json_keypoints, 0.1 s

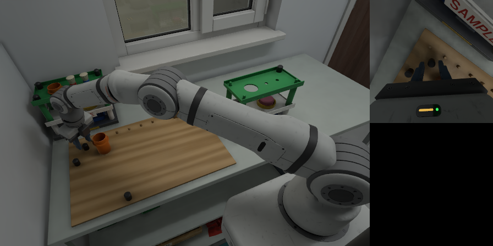R 618 548 47, 14 11 -99, 63 -77 0, 36. Base. Camera -70 375 674, 68 -25 -69, -38 -92 -5
{"arm": {"points": [601.6, 534.9, 165.5, 600.2, 569.3, 47.2, 635.5, 526.1, 47.3]}, "base": [0.0, 0.0, 0.000]}

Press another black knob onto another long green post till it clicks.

{"arm": {"points": [602.2, 535.5, 151.2, 600.4, 569.3, 32.8, 635.8, 526.3, 33.1]}, "base": [-0.1, 0.0, 0.000]}
